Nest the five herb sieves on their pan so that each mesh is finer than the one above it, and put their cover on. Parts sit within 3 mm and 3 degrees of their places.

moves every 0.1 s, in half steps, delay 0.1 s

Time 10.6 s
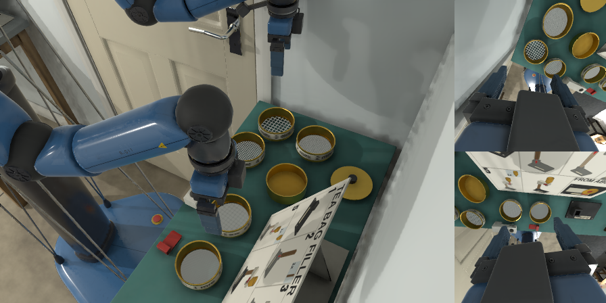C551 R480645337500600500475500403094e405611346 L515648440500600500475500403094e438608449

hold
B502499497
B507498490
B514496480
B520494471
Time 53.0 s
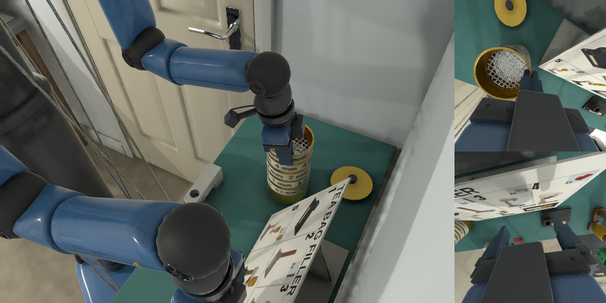C551 R480645292500600500450500413094e409611321 L513661373517598496475500403004e439618421

hold
L500500500500502500538
hold
hold
hold
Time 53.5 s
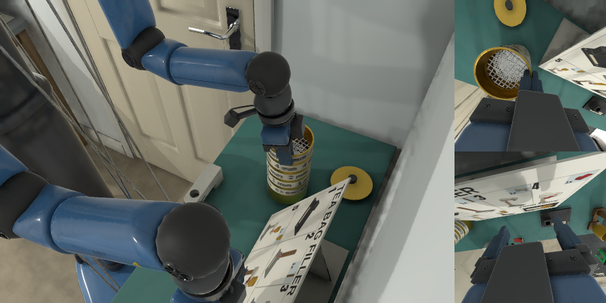C551 R480645292500600500450500413094e409611321 L513661373517598496474500404018e439618421

hold
hold
hold
hold
L500486500
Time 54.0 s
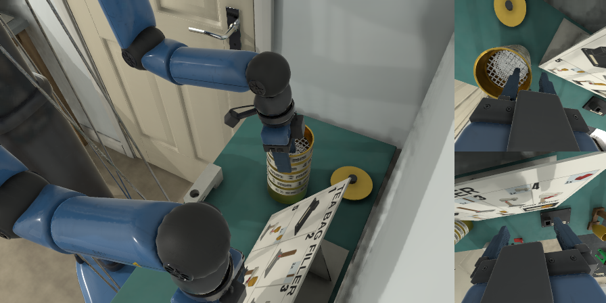C551 R480645292500600500450500413094e409611321 L513661373517598496474500404042e439618421

L500468500
L504448505499504498500
L515440508497510497500
L546464521498520494500
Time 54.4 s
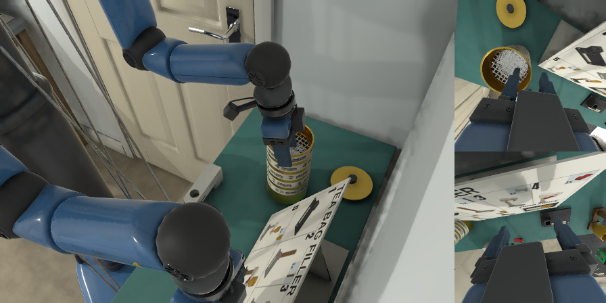C551 R480645292500600500450500413094e409611321 L514653373518598495472500404042e441617420

L577496532498528491500
L593512536497530490500
L598516533495530491500
L593534526495530491500
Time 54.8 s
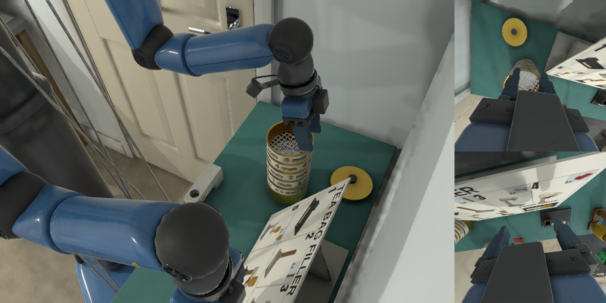C551 R480645292500600500450500413094e409611321 L531652380522597488453500412042e450616419

L583552521495528491500
L567572514496524493500
L553586507496520493500
L540594501496514493500
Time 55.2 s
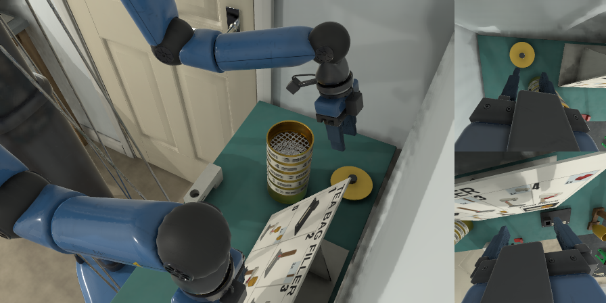C551 R480645292500600500450500413094e409611321 L548665384523595480436500423042e459613419

L531596500496512495500
L524590498497508497500
L521576498499504498500
L514554498500502497500
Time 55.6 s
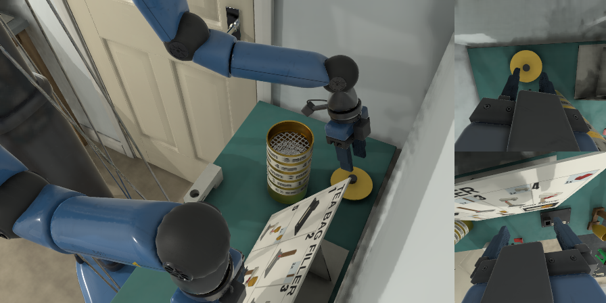C551 R480645292500600500450500413094e409611321 L555685383524594476430499428042e467610418

L507532499500502497500
L502516499
L499504498500500500500
hold
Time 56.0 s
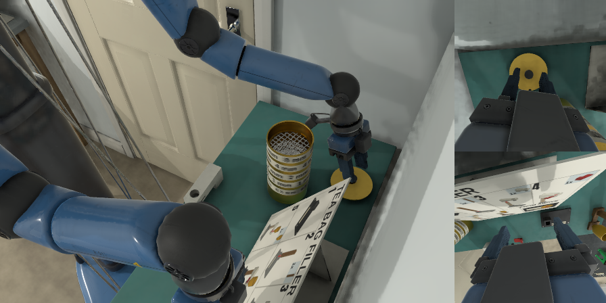C551 R480645292500600500450500413094e409611321 L557691383524594476429500429042e470609417

hold
L498520501
L500538503
L500540503
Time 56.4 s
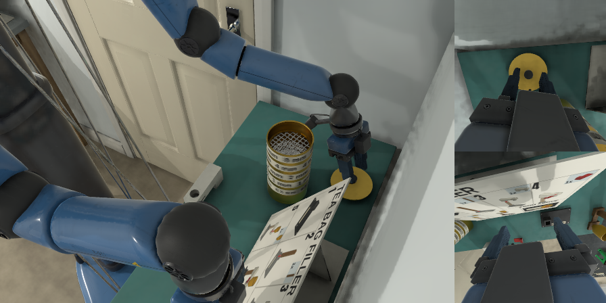C551 R480645292500600500450500413094e409611321 L556694383524594476429500429042e471608417

L498532501
L498516501
L500504500
hold
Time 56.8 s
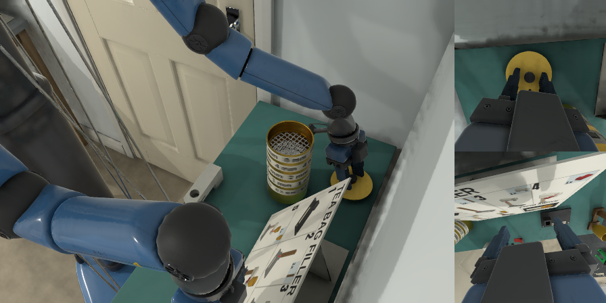C551 R480645292500600500450500413094e409611321 L556700384524594476429500429042e474606416

hold
L499498498500500500460
L499500498500500500460
L500500500500500500460
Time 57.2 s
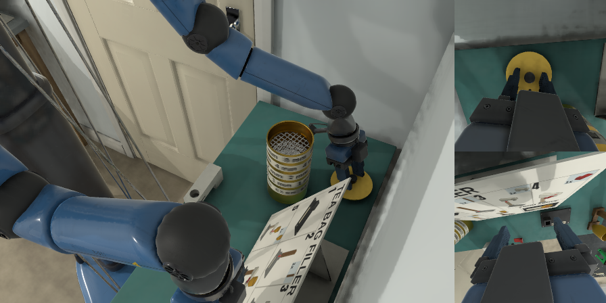C551 R480645292500600500450500413094e409611321 L556700383524594476429500429042e474606416

hold
hold
L498498501500500500470
hold
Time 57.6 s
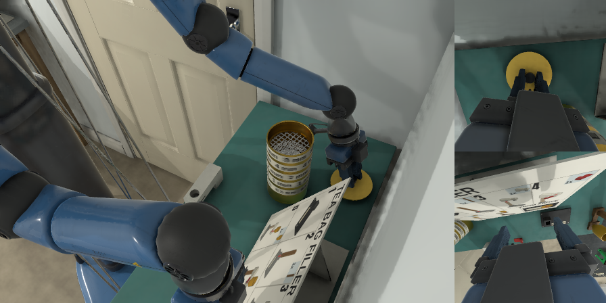C551 R480645292500600500450500413094e409611321 L556700384524594476429500429021e474606416

hold
hold
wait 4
L500486500
L500466500
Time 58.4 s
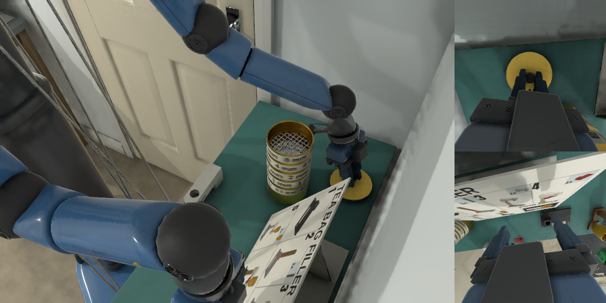C551 R480645292500600500450500413094e409611321 L556699384524594476429500429020e473607416

L500440500
L497416500
L490400501
L483396501
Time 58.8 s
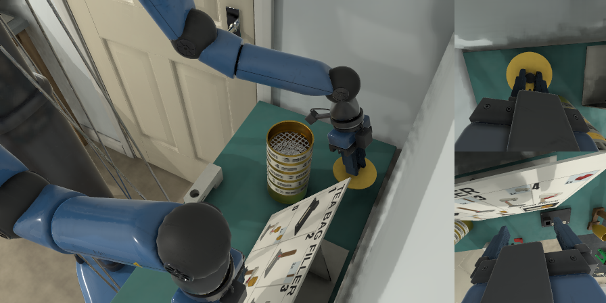C551 R480645292500600500450500413094e409611321 L555682384525594476429500429020e465611418

L481394503
L479396502
L470398502
L459404501
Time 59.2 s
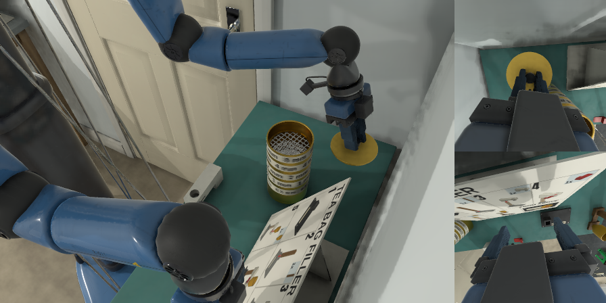C551 R480645292500600500450500413094e409611321 L550659384525594476429500429020e459613420

L439422502
L418442501
L402466499
L398484497
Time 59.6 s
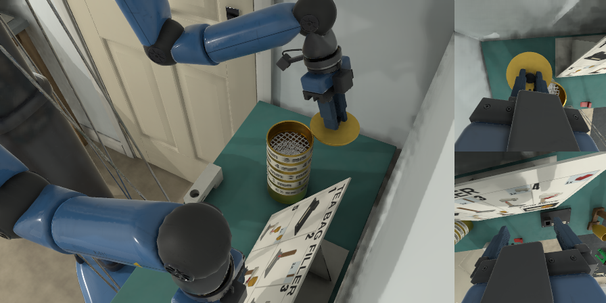C551 R480645292500600500450500413094e409611321 L534645384525594476429501429020e447617422

L409494498
L426498499
L453508497
L475514498
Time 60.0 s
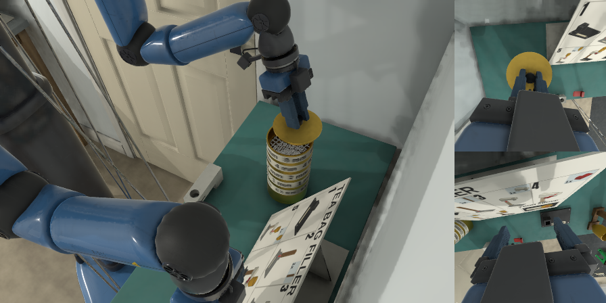C551 R480645292500600500450500413094e409611321 L518645384525594476429500429020e434618426

L490514498
L497510500
L498506501
L497504500
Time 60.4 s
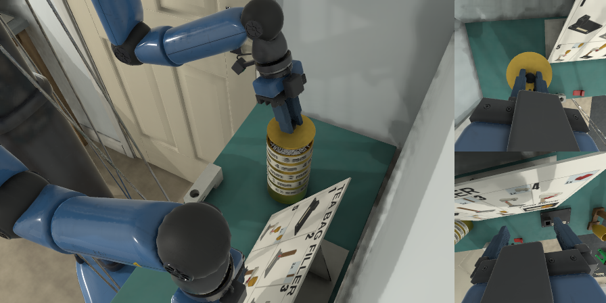C551 R480645292500600500450500413094e409611321 L516648384524594476429500429020e432618427

hold
hold
L500500500
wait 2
L500508500
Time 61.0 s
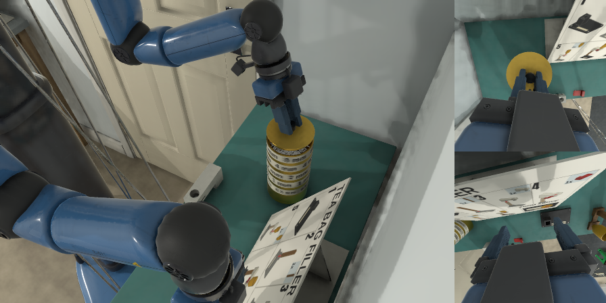C551 R480645292500600500450500413094e409611321 L516648384524594476429500429020e432618427

L500520500
L498522501
L498518501
L500510500
